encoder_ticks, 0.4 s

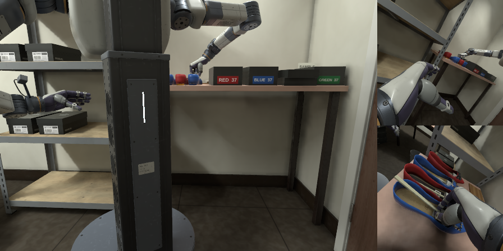R joints 55 99 -72 95 134 -61 -68, 393 -495 850, -8 10 -99, 64 77 3, 0, tips 15 37 124, 16 55 125, 6 45 63, -10 43 56, -22 42 50. L joints -37 37 -4 115 131 -57 -46, 238 122 764, -30 -93 -23, -87 36 -34, 96, tips 15 12 123, 21 -106 124, 4 -106 125, -13 -107 122, -28 -104 102. Torso joints 602. Base. Camera -727 171 854, 85 -47 -21, -49 -87 0
2679,3171,1234,3123,3574,1356,1276,0,15,37,124,16,55,125,6,45,63,-10,43,56,-22,42,50,1628,2474,2004,3361,3536,1403,1527,96,15,12,123,21,-106,124,4,-106,125,-13,-107,122,-28,-104,102,602,0,0,2048

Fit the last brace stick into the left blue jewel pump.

2677,3207,1210,3181,3539,1508,1222,0,16,47,122,18,47,122,6,45,62,-10,44,55,-22,42,50,1628,2474,2005,3361,3536,1402,1526,96,15,12,123,21,-106,124,4,-106,125,-13,-107,122,-28,-104,102,602,0,0,2048
